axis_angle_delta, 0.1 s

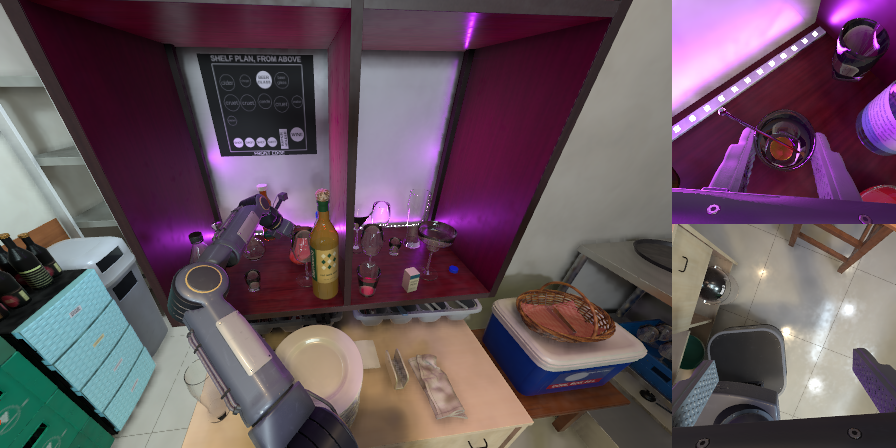R 333 -269 505, 17 -1 -99, 0 -100 1, 110. L 292 795 361, 61 22 -76, 33 -94 0, 43. Base. Head 58 30. Camera 19 78 840, 47 73 -50, 84 -54 0

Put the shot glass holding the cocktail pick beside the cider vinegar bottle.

right position: 0.0 0.0 0.0; rotation: 0.95 0.32 0.02 0.1
left position: -0.1 0.0 2.1; rotation: -0.88 0.48 -0.01 0.4; gripper: 3.4
head: -0.1 0.0
